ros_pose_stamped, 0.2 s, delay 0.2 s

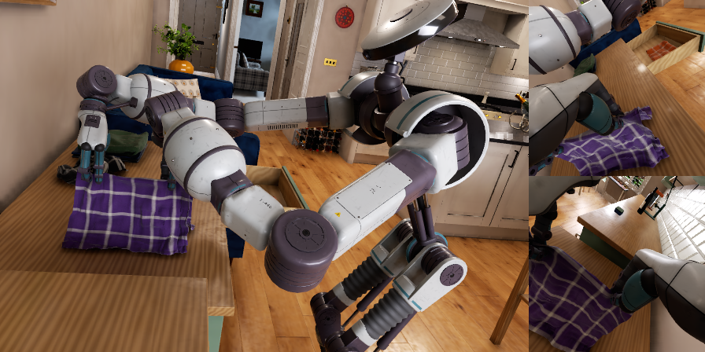R 887 11 1005, 1 1 -100, -3 100 1, 0, tips 20 44 153, 30 61 154, 5 59 153. L 691 5 1004, -1 0 -100, -5 100 0, 0, tips 21 -45 153, 30 -63 155, 5 -59 153. Base. Camera 668 1022 1436, -21 -91 -35, -97 16 15
right_pose: {position: {x: 0.8870, y: 0.0111, z: 1.0046}, orientation: {x: -0.013, y: 1.000, z: 0.005, w: 0.005}}
right_gripper: {position: 0.0000}
right_thumb: {thumb_x: 0.0205, thumb_y: 0.0438, thumb_z: 0.1529}
right_index: {index_x: 0.0302, index_y: 0.0608, index_z: 0.1544}
right_middle: {middle_x: 0.0047, middle_y: 0.0586, middle_z: 0.1526}
left_pose: {position: {x: 0.6913, y: 0.0045, z: 1.0040}, orientation: {x: 0.025, y: -1.000, z: 0.001, w: 0.006}}
left_gripper: {position: 0.0000}
left_thumb: {thumb_x: 0.0210, thumb_y: -0.0454, thumb_z: 0.1533}
left_index: {index_x: 0.0298, index_y: -0.0626, index_z: 0.1549}
left_middle: {middle_x: 0.0045, middle_y: -0.0586, middle_z: 0.1533}
base: {forward: 0.0000, left: 0.0000, turn_left: 0.000}

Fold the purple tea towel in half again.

right_pose: {position: {x: 0.8920, y: 0.0357, z: 1.0501}, orientation: {x: -0.002, y: 1.000, z: 0.006, w: 0.004}}
right_thumb: {thumb_x: 0.0258, thumb_y: 0.0809, thumb_z: 0.1361}
right_index: {index_x: 0.0278, index_y: 0.0358, index_z: 0.1415}
right_middle: {middle_x: 0.0067, middle_y: 0.0501, middle_z: 0.1478}
left_pose: {position: {x: 0.6969, y: 0.0326, z: 1.0491}, orientation: {x: 0.015, y: -1.000, z: 0.001, w: 0.005}}
left_thumb: {thumb_x: 0.0261, thumb_y: -0.0825, thumb_z: 0.1369}
left_index: {index_x: 0.0283, index_y: -0.0360, index_z: 0.1423}
left_middle: {middle_x: 0.0068, middle_y: -0.0491, middle_z: 0.1480}
base: {forward: -0.0001, left: 0.0000, turn_left: 0.000}
